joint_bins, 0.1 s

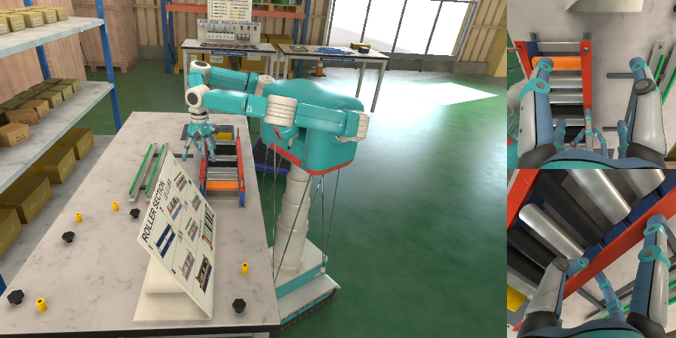R joints 92 56 -82 108 -77 80 -81, 422 -168 964, -7 5 -100, 87 -49 -8, 14, tips 0 -14 122, 90 0 114, 0 13 123, -93 0 112. L joints 109 16 -86 54 -69 88 75, 514 -25 1034, 0 0 -100, 96 27 0, 126, tips 0 73 123, 73 0 123, 0 -73 123, -73 0 123. Torso joints 426. Base. Camera 976 961 1586, -51 -70 -49, -83 56 6

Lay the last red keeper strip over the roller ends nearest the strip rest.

127 128 128 128 128 128 128 0 128 128 128 128 128 128 128 128 128 128 128 128 128 128 128 127 129 129 127 255 128 128 128 128 128 128 128 128 128 128 128 128 128 128 128 128
